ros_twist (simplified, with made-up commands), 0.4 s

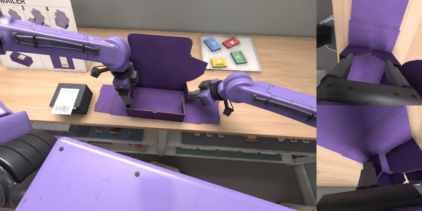R 466 -28 908, 20 56 -80, -93 36 2, 0. L 390 218 942, 1 -5 -100, 99 17 0, 81. Base. Head 17 63. Camera 108 16 1462, 44 13 -89, 29 -96 0

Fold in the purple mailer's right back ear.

right_twist: {linear: {x: -0.019, y: 0.054, z: 0.002}, angular: {x: -0.16, y: 0.24, z: -0.67}}
right_gripper: {position: 0.000}
left_twist: {linear: {x: 0.000, y: 0.000, z: 0.000}, angular: {x: 0.00, y: 0.00, z: 0.00}}
left_gripper: {position: 0.081}
cmd_vel: {linear: {x: 0.000, y: 0.000}, angular: {z: 0.000}}
head: {pan: 0.00, tilt: 0.00}
